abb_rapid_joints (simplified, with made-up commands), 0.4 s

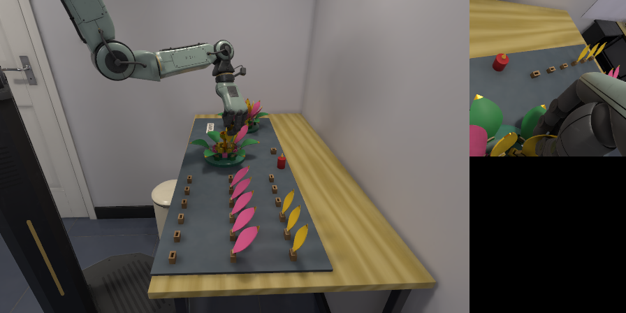R joints 7 9 87 -25 -100 86, 507 -124 143, -6 22 -97, -15 -97 -20, 0, tips 19 47 148, 31 62 150, 8 64 149, -13 51 67. Torso joints 840. Base. Camera -52 -815 509, 56 68 -47, 77 -64 0
MoveAbsJ [6.7,9.0,86.6,-25.5,-100.3,86.3], v10, fine, tool0;
g_MoveTo 0.0;
Set_thumb [19.1,47.0,148.5];
Set_index [31.3,62.3,150.1];
Set_middle [7.8,63.5,149.5];
Set_ring [-13.4,51.4,67.4];
Set_torso [839.8];
Set_base [0.0,0.0,0.0];

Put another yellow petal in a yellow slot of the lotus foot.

MoveAbsJ [6.8,9.5,83.6,-25.1,-98.7,87.9], v40, fine, tool0;
Set_thumb [20.1,54.0,146.3];
Set_index [30.3,58.8,148.9];
Set_middle [8.2,60.3,148.7];
Set_ring [-13.3,50.6,68.0];
